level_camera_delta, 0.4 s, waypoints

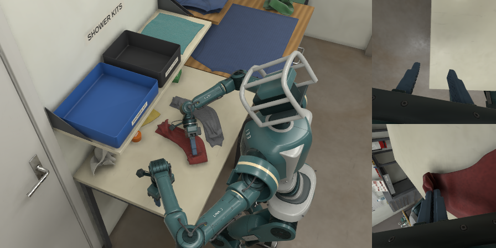R 26 1440 1071, 16 59 -79, -11 80 58, 3. L -104 1357 786, 1 100 0, 57 -1 82, 52. Base. Camera 2255, -1 76 65, 100 1 0

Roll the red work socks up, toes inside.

R500500500500500500510 B500500500
